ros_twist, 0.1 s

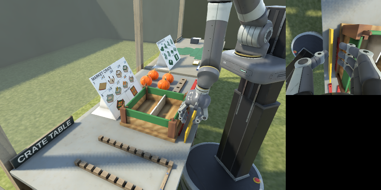R 390 52 110, 12 -13 -98, 71 -68 18, 30, tips 0 -28 176, 30 26 178, 0 26 178, -30 26 178. Base. Camera 833 663 677, -25 -83 -51, -95 30 -2

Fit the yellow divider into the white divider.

twist: {linear: {x: -0.003, y: 0.003, z: -0.007}, angular: {x: 0.00, y: 0.00, z: 0.00}}
gripper: {position: 0.030}
thumb: {thumb_x: 0.000, thumb_y: 0.000, thumb_z: 0.000}
index: {index_x: 0.000, index_y: 0.000, index_z: 0.000}
middle: {middle_x: 0.000, middle_y: 0.000, middle_z: 0.000}
ring: {ring_x: 0.000, ring_y: 0.000, ring_z: 0.000}
cmd_vel: {linear: {x: 0.000, y: 0.000}, angular: {z: 0.00}}
